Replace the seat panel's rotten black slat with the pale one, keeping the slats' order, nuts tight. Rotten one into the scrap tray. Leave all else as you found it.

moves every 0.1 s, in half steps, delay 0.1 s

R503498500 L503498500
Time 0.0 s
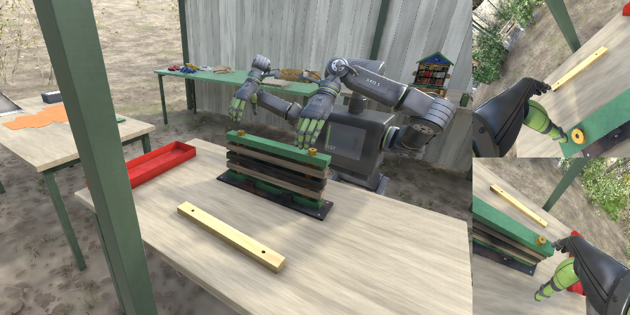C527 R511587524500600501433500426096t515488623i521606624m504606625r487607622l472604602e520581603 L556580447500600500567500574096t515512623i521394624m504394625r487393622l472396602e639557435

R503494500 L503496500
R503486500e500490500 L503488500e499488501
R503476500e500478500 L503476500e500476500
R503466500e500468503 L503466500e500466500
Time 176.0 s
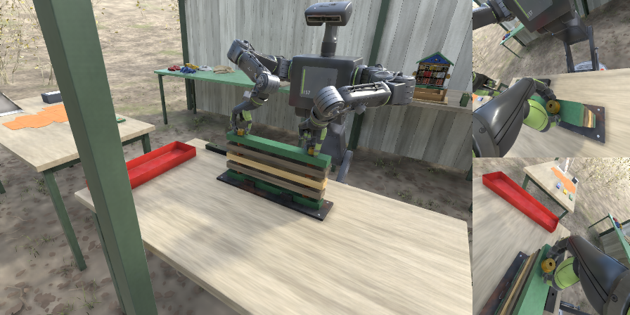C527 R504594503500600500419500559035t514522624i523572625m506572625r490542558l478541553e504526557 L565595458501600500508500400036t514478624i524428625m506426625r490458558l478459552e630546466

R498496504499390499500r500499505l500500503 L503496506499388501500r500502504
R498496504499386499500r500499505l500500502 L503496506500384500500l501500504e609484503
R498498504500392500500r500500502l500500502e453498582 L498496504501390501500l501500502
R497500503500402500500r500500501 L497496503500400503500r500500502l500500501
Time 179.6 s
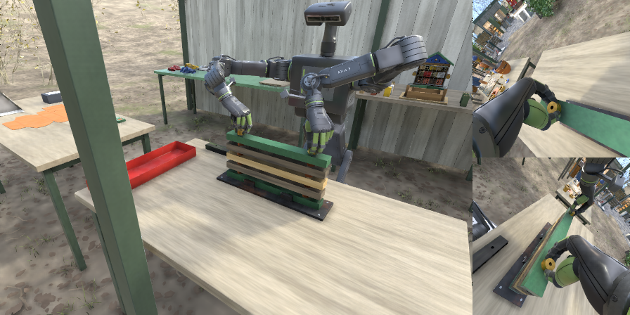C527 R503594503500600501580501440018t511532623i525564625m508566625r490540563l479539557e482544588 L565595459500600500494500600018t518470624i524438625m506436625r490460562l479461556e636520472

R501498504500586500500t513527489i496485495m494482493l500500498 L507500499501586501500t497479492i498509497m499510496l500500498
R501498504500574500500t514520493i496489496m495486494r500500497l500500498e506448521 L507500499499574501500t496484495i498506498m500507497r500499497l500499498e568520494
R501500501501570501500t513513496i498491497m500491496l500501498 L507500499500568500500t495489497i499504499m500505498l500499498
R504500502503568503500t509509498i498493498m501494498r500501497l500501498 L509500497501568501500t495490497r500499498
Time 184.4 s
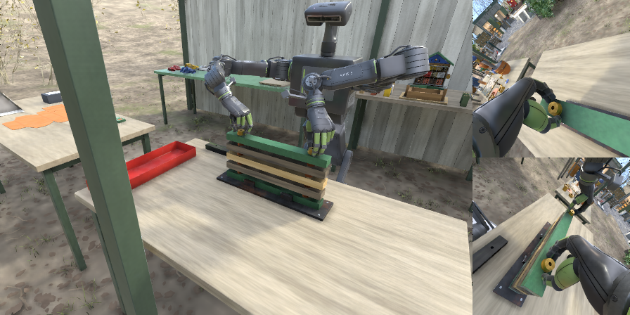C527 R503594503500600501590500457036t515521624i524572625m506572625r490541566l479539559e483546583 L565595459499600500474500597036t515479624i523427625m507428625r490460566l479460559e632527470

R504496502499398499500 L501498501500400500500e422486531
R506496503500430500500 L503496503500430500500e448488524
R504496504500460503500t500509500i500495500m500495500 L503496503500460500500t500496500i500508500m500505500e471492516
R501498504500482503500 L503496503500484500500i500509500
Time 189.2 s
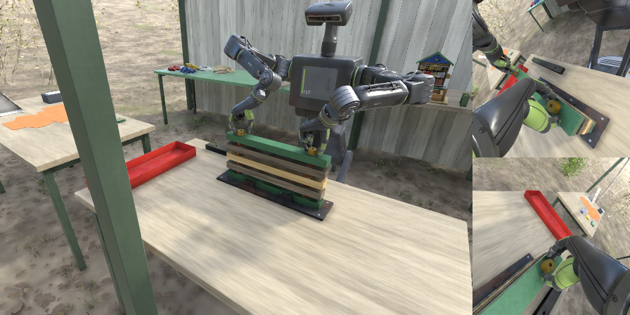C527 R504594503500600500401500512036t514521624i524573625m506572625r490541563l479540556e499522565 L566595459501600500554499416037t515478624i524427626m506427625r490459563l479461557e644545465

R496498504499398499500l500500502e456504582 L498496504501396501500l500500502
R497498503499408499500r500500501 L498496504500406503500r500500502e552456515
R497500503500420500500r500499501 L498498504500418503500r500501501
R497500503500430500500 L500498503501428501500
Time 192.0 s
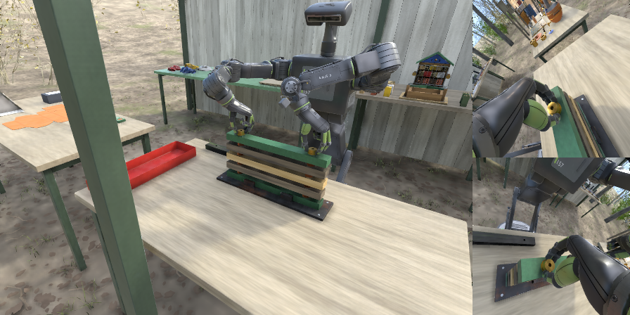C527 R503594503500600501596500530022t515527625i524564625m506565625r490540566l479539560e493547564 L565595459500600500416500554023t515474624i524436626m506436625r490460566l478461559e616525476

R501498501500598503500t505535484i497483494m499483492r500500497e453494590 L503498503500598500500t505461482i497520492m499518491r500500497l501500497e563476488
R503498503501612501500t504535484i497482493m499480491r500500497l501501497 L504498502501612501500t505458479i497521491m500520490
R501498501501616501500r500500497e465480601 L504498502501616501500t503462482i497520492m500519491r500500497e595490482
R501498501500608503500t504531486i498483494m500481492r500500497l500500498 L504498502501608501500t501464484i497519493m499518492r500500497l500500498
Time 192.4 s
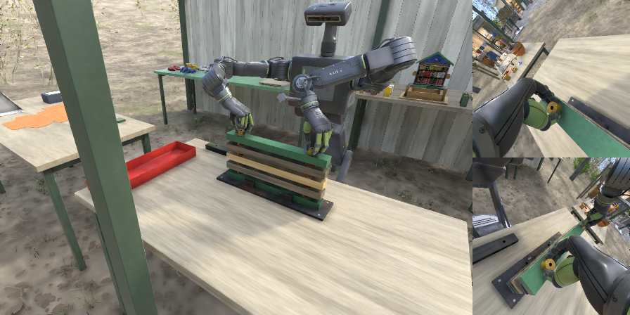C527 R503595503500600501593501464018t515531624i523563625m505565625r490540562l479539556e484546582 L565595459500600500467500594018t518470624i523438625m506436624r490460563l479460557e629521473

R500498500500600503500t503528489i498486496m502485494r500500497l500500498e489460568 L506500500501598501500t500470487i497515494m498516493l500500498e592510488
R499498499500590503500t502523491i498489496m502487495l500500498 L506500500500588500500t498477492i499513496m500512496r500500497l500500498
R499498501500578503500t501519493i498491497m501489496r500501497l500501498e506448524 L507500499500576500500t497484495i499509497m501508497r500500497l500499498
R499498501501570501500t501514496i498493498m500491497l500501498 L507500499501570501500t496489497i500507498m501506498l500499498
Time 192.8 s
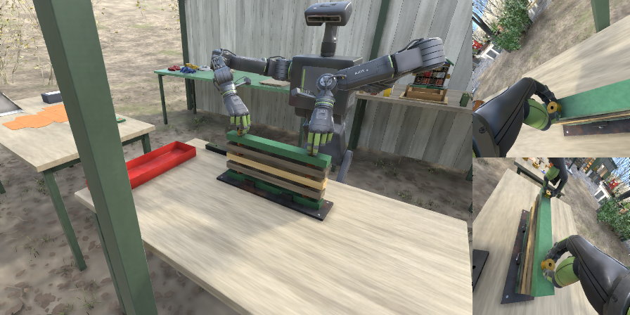C527 R504594503500600500544500410018t515530624i524563625m506565625r490540559l479540554e481538597 L565595459500600500540500592018t518470624i523438625m505436625r491460560l479460555e648522470

R497500500501568501500t500511497i499495498m500493497 L506500500501566501500t495493498i499505499m500505499r499499498l500499498e551510502
R497500500501570501500t500510498i499495499m500493498r500501499l500501499e512466489 L506500500501566501500t495495498i499504499m500503499l500499498
R499498501501568501500t500511497m500493498l500501499e503498483 L507500499501566499500
R499498501501570501500t501517495i498492498m500490497r499501499e497524476 L504502499501568499500t497496499r500498499
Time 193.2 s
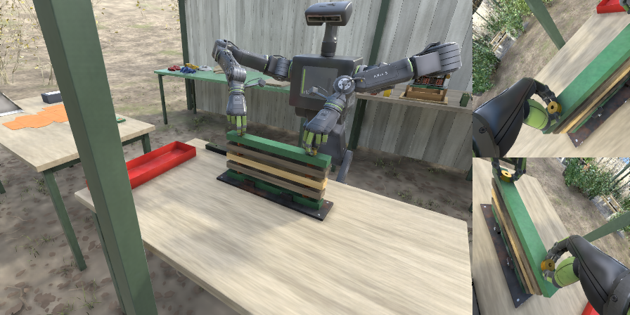C527 R504594503501600500495500400020t515529624i524563625m506565625r490541557l478541552e483528598 L565595460499600500580501560020t516471624i524437626m506435626r490460557l478459552e659525470

R499500501501570501500t501518494m500490496r499501499 L503502497500566500500t498491498i499508497m500507497e519540491
R499500501500568503500t501517495i498493498m500491496e509502456 L504502499501564501500t500484495i498512496m500511496e516566485
R499498501500568503500t500515495r500501500 L506502497503566500500t501477492i498514495m499513495
R499498501500570500500t500514496i499494498m500492497 L506502497501570499500t501476491m499514494
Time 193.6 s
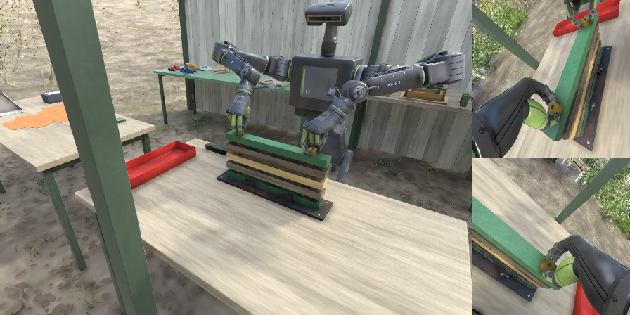C527 R504594503500600500446500416019t515529624i524563625m506564625r490542556l478542551e484531591 L565595459500600500599500513020t515471624i524437625m507435625r490458557l478459551e664533469

R499498501501576499500i499495498m500493497e528484433 L504502499501576499500t501477492i497515495r500499499
R500498503503584500500t500514496 L503502497501584499500
R501498501501592501500 L503502497501592499500t501479493i497514496
R501498501501606501500t500516495i499494498m499492497e546502414 L503502497500604500500t500481494i498513496m500512495
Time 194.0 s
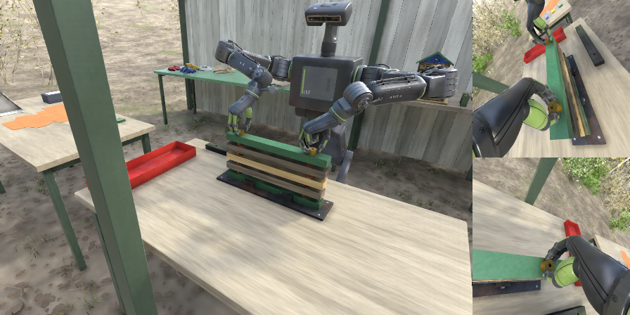C527 R504595503501600499409500458020t515529624i524563625m507564625r490543556l478542551e489528578 L565595459500600500590500457019t515470624i524437625m506435625r490457556l478459551e658542466

R503500503501612501500t501518494i499493498m499491496e555494416 L503502497500612500500t500484495i498511496m500511496
R503500503501614501500t502519494e565480423 L503502497500616497500t500487496i499510497m500510496
R503498503501596501500m500490496e555488441 L503500500500598497500t499489497i498509497m500509497
R504498502500566500500t502521493i498491497m500489495 L503500500500568497500i498510497m500511496
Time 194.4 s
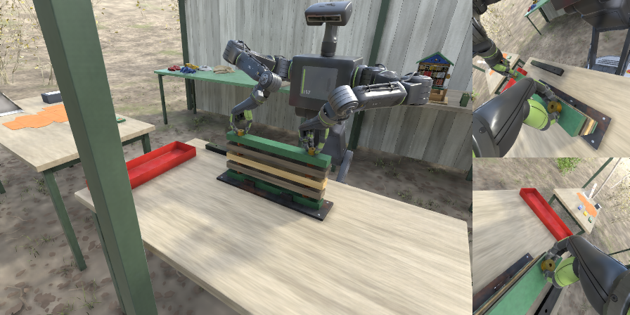C527 R503595503500600499408500539019t515529624i524562625m506565625r490543556l478542551e501526561 L565595459500600500531500405019t515470623i524436626m506435625r490457556l478459551e637546465

R504498504500536500500t501512497i499495499m500493498 L503500500500536497500t500494498i499506498m500506498
Rt500501500i500499500m500499500 L503500500499514499500t500499500i500501500m500501500
R504498502t500498500i500502500m500502500 Lt501501500i500498500m500498500
Rt500496500i500504500m500504500 L504500499t500503500i500496500m500495500
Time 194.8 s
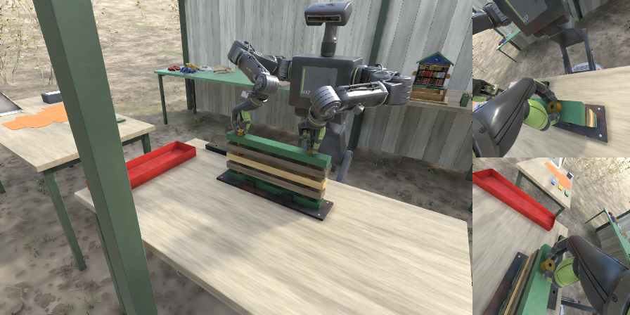C527 R503595503499600500426500567020t515529624i524563625m506565625r490543556l478542551e505527556 L565595459500600500497500400020t515471624i524436626m506435625r490457556l478459551e627546467

Rt500493500i500507500m500507500r500499502l500499501 Lt500507500i500491500m500493500r500501502l500501502
Ri499508500m500506500l500498504 Li500492499m500493499r500502504
Rr500498506l501497504 Li500495500m500496500r500501503l500502505
Ri499502500m500501500r500499504l501499505 Li499500500m501500500r500501506
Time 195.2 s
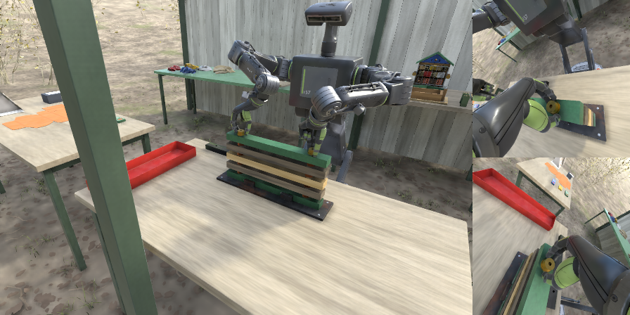C527 R504595503499600500426500567033t515523624i524570625m506572625r490542558l478541552e505527556 L565595458500600500497500400034t515476624i524428626m506427625r490458558l478459553e627547467

Lm500502500
Ri500499500r500500502l500500503 Li500501500r500500504l501500502
Rr500500502 Lr500500502l501500502
Rr500500502l500500502 Lr500500502
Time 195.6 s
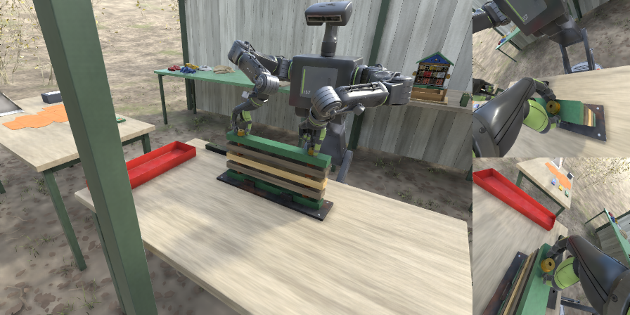C527 R504595503500600500426500567036t515521624i523572625m506573625r490541563l478539558e505527556 L565595459501600500497500400036t515478624i524428626m506428625r490459564l478461557e627547467

Rr500500502 Ll500500502
Rr500500502l501500501 L500498506r500501501
hold
hold
L500498503
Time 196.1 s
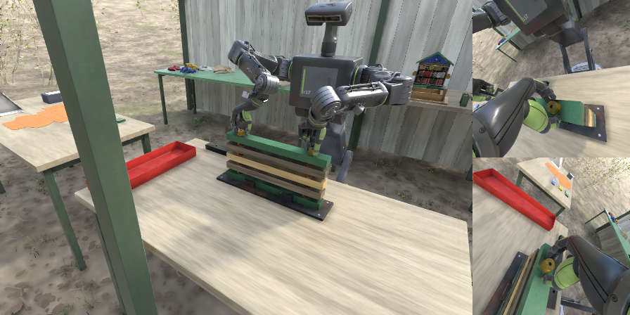C527 R504595503499600500425500567036t515521624i523572625m506573625r490541565l479539559e505527556 L565595459501600500498500400035t515478624i524428626m506428625r490460566l478461559e627547467

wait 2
R500498503499488499500 L500498503500488500500
R500498503499470499500 L500498503500470500500
R500496503500436500500e483480529 L503498503500438500500e560498488
R500496503500406500500 L504496502500406500500
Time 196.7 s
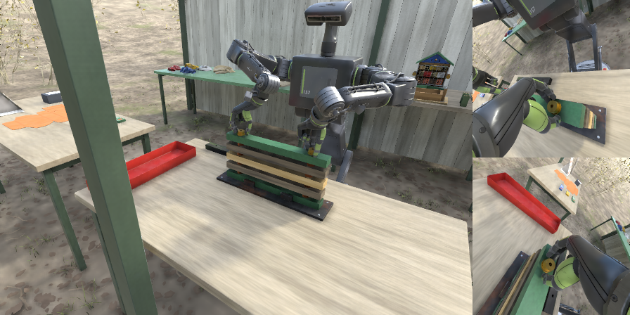C527 R504595503500600499415501553036t515521624i523572625m506573625r490541565l479539559e503527557 L565596459501600500514500401035t515478624i524427626m506428625r490460566l478461559e629547466

R500496506499390499500e459478568 L506496503500388500500e613492493
R500498506499388499500 L501496504499384501500
R498498504500396500500 L501496504499394501500e589478508
R497498503500406500500 L498496504500406503500
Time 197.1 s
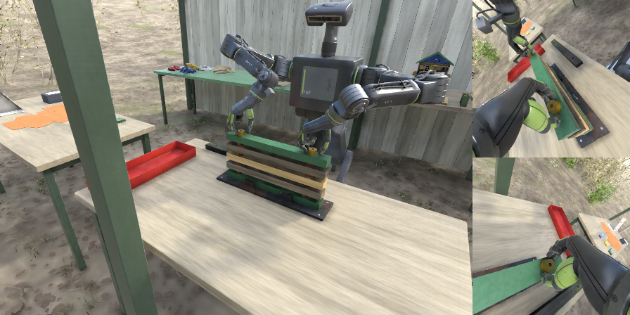C527 R504595503501600500403501474036t515521624i523572625m506573625r490541565l479539559e495522571 L566595459501600500582499443035t515478624i524427626m506428625r490460566l478461559e652545465

R494500503499414499500e463512572 L497498503500414503500e546458514
R497500503499424499500 L500500503501422501500
R497498503499430499500 L501496504501428501500
R500498503500434500500e483512549 L501496504500432500500e500456511
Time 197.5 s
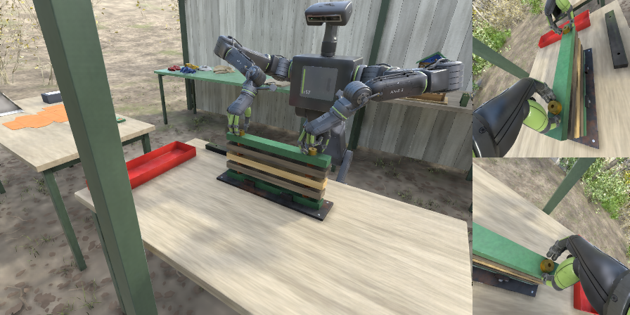C527 R504595503500600500437500422036t515521624i523572625m506573625r490541565l479539559e487524587 L565596459500600500600500502035t515478624i524427626m506428625r490460566l478461559e663536468

R500498503500434500500e490504539 L500498503500434500500e491472505
R499498501500432497500 L500498503500430500500e489502497
R499498501500432497500 L501498501500430500500
R500500503500430500500 L500498500500430500500
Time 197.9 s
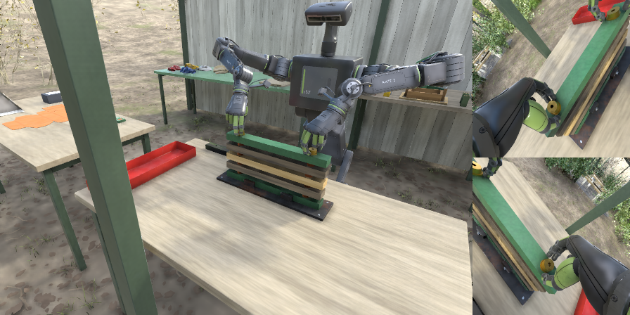C527 R504595503501600501482501402036t515521624i523572625m506573625r490541565l479539559e484526596 L565595460500600501586500550035t515478624i524427626m506428625r490460566l478461559e663532469

R501498501500432500500e486546508 L499496501500432500500
R501498501499432499500 L499498501500432500500
R501500504499430499500 L499498501500430500500
R501498504499424499500 L500498503500426500500
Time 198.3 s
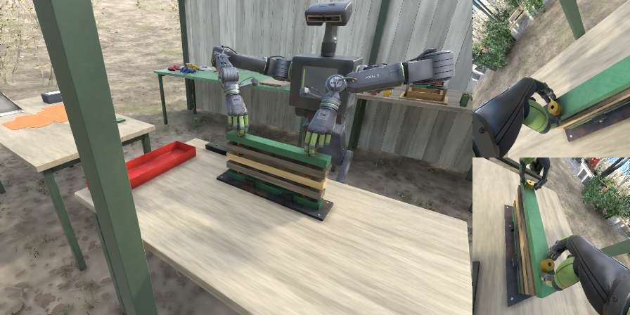C527 R503595503501600500533500406036t515521624i523572625m506573625r490541565l479539559e481535598 L565595459500600501550500586035t515478624i524427626m506428625r490460566l478461559e654529468

R504498502499414499500 L501498501500416500500
R503498500499406499500 L501498501500408500500e410488509
R503498500500394500500 L501498501500396500500
R503498500499386499500e537516392 L501498501500386500500e402506518
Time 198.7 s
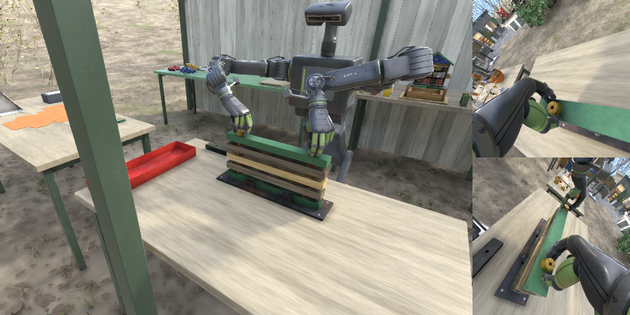C527 R503595503500600501584500446036t515521624i523572625m506573625r490541565l479539559e482545589 L565595459499600500487500599035t515478624i524427626m506428625r490460566l478461559e638527469

R506498500499384499500 L501500501501384499500e406496528
R506496500497396500500 L501496501501396499500e418486532
R504496502499426501500 L503494503500428500500e445486526
R503498503501458501500t500505500i500496500m500495500 L503496503500460500500t500497501i500506500m500504501e470492517
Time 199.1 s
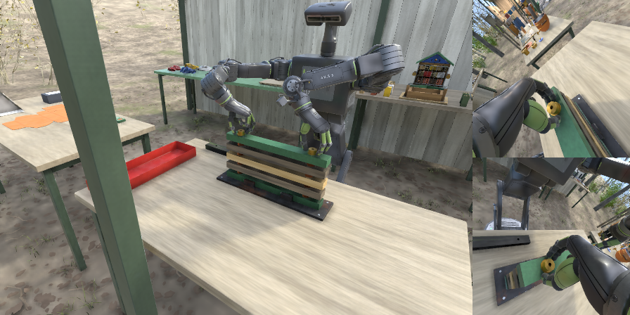C527 R503595503501600500598499522036t515521624i523572625m506573625r490541565l479539559e490547568 L564595459500600500420500559035t515478624i524427626m506428625r490460566l478461559e619526474

R503498503501482501500 L503498503500484500500
R501498504500496503500i500496500m500495500 L501498501500496500500t500496500i500506500m500505500
Rt500504500i500496500m500495500 Lt500495500i500505500m500506500
R501498501501504501500t500504500i500496500m500496500 L501498501500506500500t500495500
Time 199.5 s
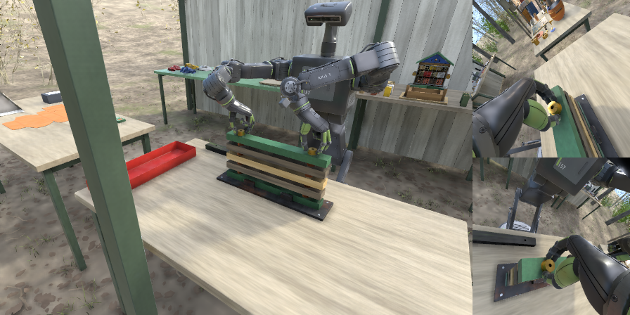C527 R503595503500600500594500534027t515526624i523568625m506567625r490541565l479539559e494547563 L565595459500600500413500549027t515475624i524434626m506432626r490460566l478461559e615524476

R503498500501518501500t500504500i500496500m500497500 L501498501500518500500t500496500i500501500m500503500
R501498501499538501500t501513496i499495498m500494497 L501498501499538501500t501495498i499504498m500503498
R500498503499572501500t503530488i498488495m499486493r500500497l500500498e461498564 L501498501499572501500t501487495i498509497m500507496r500500498l501500498e539480492
R500498503501602501500t505538482i498483493m499482491l501500497 L501500501500600500500t502480493i498511497m500510496r500500497
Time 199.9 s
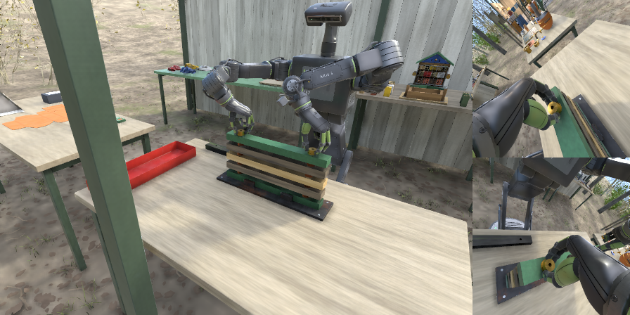C527 R503595503499600500599501514021t515529624i523564625m507565625r490541565l479539559e491547566 L565595459500600499426500567021t515472624i524436625m506435625r490460566l478461559e617523476

R501496504501616501500i498483494m499480491r500500497e455488604 L503498503500614500500t501477492i498511497m500511496l501500497e584482482
R501498501500614503500t505537481i497482493m499478489r500500497l501501497 L504498502501614501500t502467485i498516494m499517492r500500497
R500498500500606503500t505535483i497484494 L504498502501604501500t502466484i498517493m499518491r500500497l500500498e593502485
R500498500500600503500t504531486i497486495m498481491r500500497l500500498e490460566 L506500500500598500500t501468486i498517494m499518492r500500497l500500498
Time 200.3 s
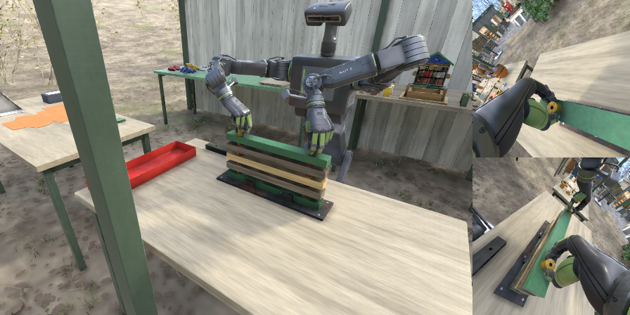C527 R503595503500600501576501435018t515532623i523563624m507566625r490541561l479540556e482545587 L564595460499600500500500600018t517469623i524438625m506435625r490460562l479461556e634520472

R497498500500586503500t504527489i498488496m499484493r500501497l500500498e501444543 L506500500500586500500t500471488i497514495m500516493r500500497l500499498
R497498500500576503500t503522491i499491497m499486494l500500498 L504500499500574500500t499475490i497512496m500514494r500500497l501499498
R496498498500570503500t502518493i499492497m500488495r500501497l500501498 L506500497501568501500t499480493i498509497m501512496l500499498
R494498500500568503500t501516495i499493498l500501498 L506500497503566500500t498485496i499507498m501509497r500499498l500499498
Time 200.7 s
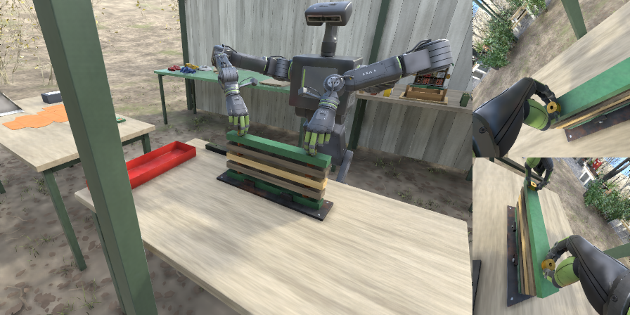C527 R504595504501600500524500403018t516531623i524564624m506566625r490541558l479540553e482535598 L565595460500600499559501581018t516469623i524438625m505435625r491460559l479460554e651522470

R496498501501568501500r499501498e510472490 L504500496501564499500t498489497i499506499m501508498e541516500
R496498501501570501500t500523492i498489497m500485494l500501499e502500485 L503500497501564499500t497491498i498504499m500507498l500499498
R496498501500570503500t501526490i498488496m500484493r500501499 L503500497500566500500t497493498i499503499m500505498r499499499
R496498501500568503500t501527490i498486496m499482493 L503500497501566501500t497495498e522544491
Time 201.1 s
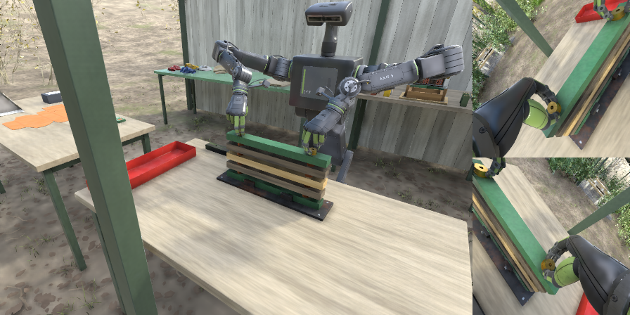C527 R504595503502600500474500403019t516531624i524563625m506565625r490542556l478541551e483530597 L565595460500600500591500542019t516470624i524438625m506435626r491459557l478459551e661526470

R497498500501568501500i498487496m499483493 L503500497503566500500i499502499r499498499e513564485
R497498500501568501500t500526490i498488496 L504500496501566499500t497492498i499503499m500505498
R497498503501572501500t500524491i498490497m500486494 L503500497501568499500t498487496i499506498m500508497r500499500l500500501
R497498503501578501500t500521493i499493498m499488495 L501500499501576499500t499479493i498512496m499512495
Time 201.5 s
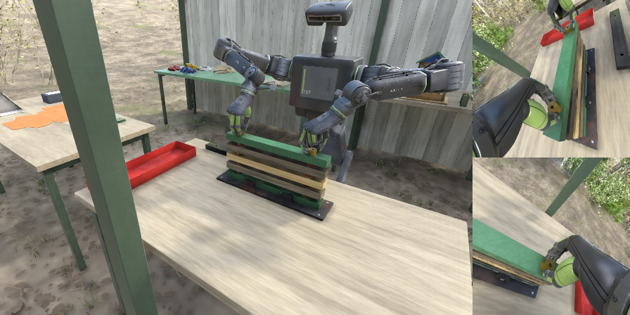C527 R504595503501600499430500428018t515530624i524562625m507564625r490543556l478541551e486527589 L565595460500600500600500492020t516471624i524436625m506435625r490458556l478458551e663536468

R497498503501584501500t500517495i499494499m499489496 L500500497501584499500t499475491i498514496m499515494
R500498503501594501500t500515496i499496499m499491497 L500500497501592499500e432528489
R500500503503608500500t500513497 L500500497501606499500t499476491i497513496l500500499
R500500503503614500500t499510497i499498499m500493497e550510416 L500500497501614499500t499479492i497511496m500514494r500499499e385516500
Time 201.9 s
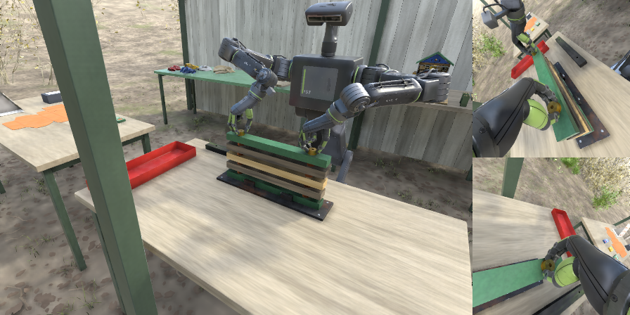C527 R504595503500600498401500487019t515530624i524563625m506565626r490543556l478541551e492526573 L565595459500600499574499433018t515469624i525438625m506435625r490457557l478458552e654544465

R501500504503614500500t499508498m500494498e558498424 L499500499501616499500t499483495i498509497m500511496
R503500503501596501500t499507498i499499500m500495498e553492443 L497500500501596499500t498487496i498508497m500510496
R504498504501562501500t499509497i499498499m500493497 L499500501501562499500t498489497i498508498m500509497
R504498504500532500500t500504499i500499500m500496499 L499500501499534499500t499494498i499504499m500505498
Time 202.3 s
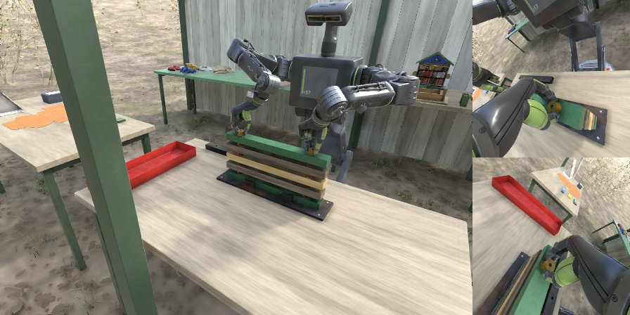C527 R503595503499600500420500560020t515529624i524564625m506565626r490543556l478541551e503526558 L565595459500600500507500400019t515469624i524437625m506434626r490457556l478458551e631546466

Rt500499500i500499500m500499500 Lt500499500i500501500m500501500
R503498503499502499500t500498500i500501500m500502500 Lt500502500i500498500m500498500
Rt500496500i500503500m500504500 L500500503501500499500t500504500i500496500m500496500
R501500501500492500500t500493500i500507499m500508499r500499502l500499501 L500500503501492499500t500508500i500492500m500493500r500501502l500501501
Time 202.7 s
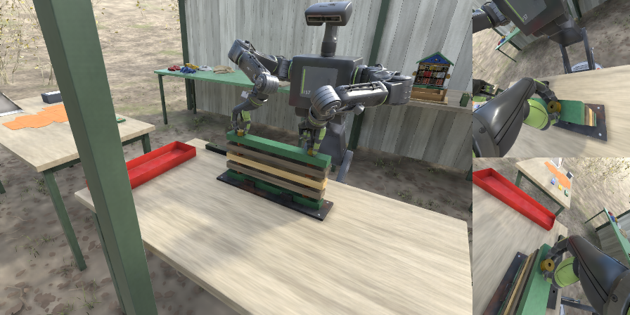C527 R504595503500600499426500567024t515527624i524565625m507566626r490543556l478541551e505527556 L565595459500600499497499400023t515471624i525434626m506432626r490457556l478458551e627546467

R501500501500478500500i500508499m500506499r500497503l500499504 L500498503501478499500i499492499r500504504l501502505
R500498503499450499500t500496500i500505500r500498506l500499503 L503496503500452500500i499496500m500498500r500501505l501501504
R498496504499416499500t500499500r500499504l501499506e474474543 L504496504500416500500r500501503l501502504e583494486
R498496504500394500500r500500503l501499504 L504496504500392500500i500501500r500499504l501501504
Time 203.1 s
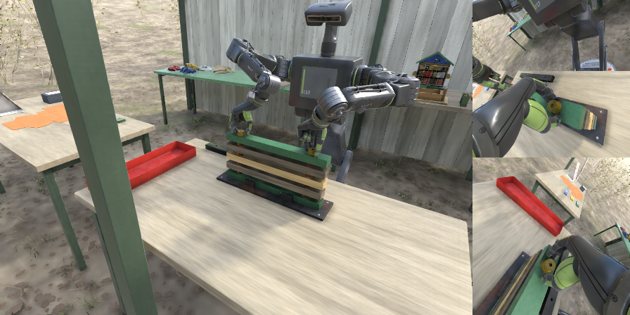C527 R503595503500600499410501544037t515521624i524573625m507573625r490540560l478540554e503525558 L565596459501600500524500403036t515478624i524427625m506427626r490459560l478460555e631547466

R500496503500386500500r500500502l501499504e456482573 L504496504500386500500l501501504
R500498503499388499500m500499500r500500502l500500502 L501498504500388500500r500499503l500499503
R497498503499400499500r500500502 L498498504500396500500r500500502l500500502e576470511
R496498504499408499500r500500502l500500501 L497498503500406503500l500500501e555454515
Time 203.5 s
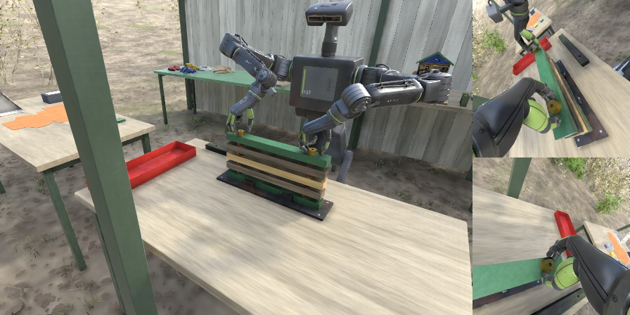C527 R504595503500600500407500462037t515521624i524573625m507573625r490540563l479539559e494521574 L566596459502600500588499453036t515478624i524428625m506427626r490458564l479461559e655544465

R496500504499420499500r500500502 L498496504500418503500r500501501
R497500503499428499500e475516559 L501496504501426501500r500501501
R499498501500432500500 L500498503501432501500
R499496501500434500500e489506541 L500498503500432500500
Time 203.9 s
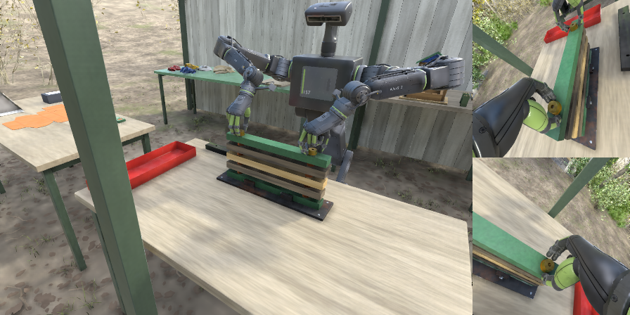C527 R504595503501600500445501417036t515521624i524573625m507572625r490540565l479539560e487524589 L565595459500600501599500512036t515478624i524428625m506427626r490459565l479461560e664534468

R499498501499434499500 L500498503500432500500e489492500
R500498503499432499500 L500496503500432500500e482514492
R501500501501432499500 L500498500500432500500
R501498501500432500500e484548509 L500498500500432500500
